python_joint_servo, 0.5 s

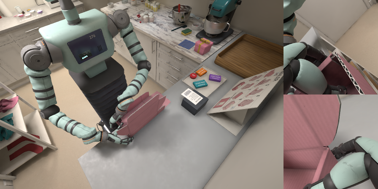R joints 11 27 -23 91 84 -48 48, 439 -93 945, -11 90 -42, 97 0 -25, 81, tips 30 -13 102, 18 87 105, 4 88 105. L joints 38 10 -55 86 73 -74 -6, 348 -105 928, 0 0 -100, -3 100 0, 31, tips 13 -17 104, 17 -60 105, 3 -60 105. Torso joints 401. Base. Camera 748 -173 1676, -50 35 -79, 64 76 -7
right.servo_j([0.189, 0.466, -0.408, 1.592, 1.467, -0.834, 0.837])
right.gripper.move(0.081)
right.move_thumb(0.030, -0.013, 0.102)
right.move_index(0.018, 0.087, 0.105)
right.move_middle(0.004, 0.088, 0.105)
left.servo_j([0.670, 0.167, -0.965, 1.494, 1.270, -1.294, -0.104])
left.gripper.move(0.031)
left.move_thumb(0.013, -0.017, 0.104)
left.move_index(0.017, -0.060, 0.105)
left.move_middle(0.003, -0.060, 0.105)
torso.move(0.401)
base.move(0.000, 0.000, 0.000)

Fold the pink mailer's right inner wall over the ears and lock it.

right.servo_j([0.196, 0.467, -0.417, 1.582, 1.465, -0.849, 0.870])
right.gripper.move(0.072)
right.move_thumb(-0.001, 0.003, 0.104)
right.move_index(0.018, 0.088, 0.105)
left.servo_j([0.710, 0.251, -0.904, 1.693, 1.353, -1.391, 0.074])
left.gripper.move(0.032)
left.move_thumb(0.013, -0.020, 0.104)
left.move_middle(0.003, -0.062, 0.105)
